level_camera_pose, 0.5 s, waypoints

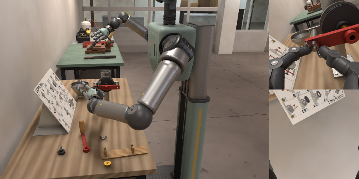R -282 281 1590, -60 51 -62, 35 -52 -78, 126, tips 0 -86 138, 23 83 141, 0 84 141, -23 84 141. L -228 496 1291, -14 0 99, 92 37 13, 11, tips 0 17 142, 23 -97 134, 0 -12 143, -23 -96 135. Base. Camera 696, 0 36 93, 100 -1 0
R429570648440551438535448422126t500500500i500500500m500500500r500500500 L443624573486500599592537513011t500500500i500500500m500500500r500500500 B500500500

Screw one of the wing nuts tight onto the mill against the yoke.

R430570648m500501501 L443624573486500599529596504000t500486494i500511507m500525487r500508505
